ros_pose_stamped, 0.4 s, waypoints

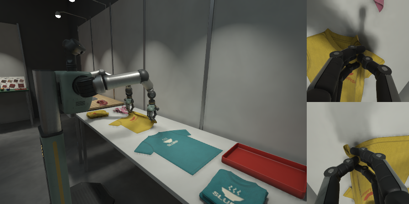R 646 -183 79, 5 0 -100, -100 1 -5, 0, tips 0 -7 143, 23 -7 141, 0 11 148, -23 -4 144. L 649 186 76, 6 0 -100, 100 -1 6, 1, tips 0 8 144, 23 7 141, 0 -10 148, -23 -1 145. Base. Camera -231 -1149 533, 66 72 -22, 74 -67 1
right_pose: {position: {x: 0.6464, y: -0.1834, z: 0.0791}, orientation: {x: -0.704, y: 0.710, z: -0.019, w: 0.020}}
right_gripper: {position: 0.0002}
right_thumb: {thumb_x: 0.0000, thumb_y: -0.0067, thumb_z: 0.1429}
right_index: {index_x: 0.0230, index_y: -0.0069, index_z: 0.1415}
right_middle: {middle_x: 0.0000, middle_y: 0.0113, middle_z: 0.1478}
right_ring: {ring_x: -0.0230, ring_y: -0.0036, ring_z: 0.1442}
left_pose: {position: {x: 0.6493, y: 0.1858, z: 0.0763}, orientation: {x: 0.709, y: 0.705, z: 0.021, w: 0.020}}
left_gripper: {position: 0.0006}
left_thumb: {thumb_x: 0.0000, thumb_y: 0.0079, thumb_z: 0.1441}
left_index: {index_x: 0.0230, index_y: 0.0065, index_z: 0.1413}
left_middle: {middle_x: 0.0000, middle_y: -0.0103, middle_z: 0.1478}
left_ring: {ring_x: -0.0230, ring_y: -0.0006, ring_z: 0.1450}
base: {forward: 0.0000, left: 0.0000, turn_left: 0.000}

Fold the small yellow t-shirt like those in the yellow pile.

right_pose: {position: {x: 0.6484, y: -0.1847, z: 0.1019}, orientation: {x: -0.704, y: 0.709, z: -0.026, w: 0.026}}
right_gripper: {position: 0.0000}
right_thumb: {thumb_x: 0.0000, thumb_y: 0.0099, thumb_z: 0.1332}
right_index: {index_x: 0.0230, index_y: -0.0076, index_z: 0.1408}
right_middle: {middle_x: 0.0000, middle_y: -0.0058, middle_z: 0.1407}
right_ring: {ring_x: -0.0230, ring_y: -0.0101, ring_z: 0.1410}
left_pose: {position: {x: 0.6512, y: 0.1865, z: 0.0991}, orientation: {x: 0.708, y: 0.705, z: 0.029, w: 0.029}}
left_gripper: {position: 0.0000}
left_thumb: {thumb_x: 0.0000, thumb_y: -0.0119, thumb_z: 0.1326}
left_index: {index_x: 0.0230, index_y: 0.0067, index_z: 0.1415}
left_middle: {middle_x: 0.0000, middle_y: 0.0054, middle_z: 0.1415}
left_ring: {ring_x: -0.0230, ring_y: 0.0077, ring_z: 0.1409}
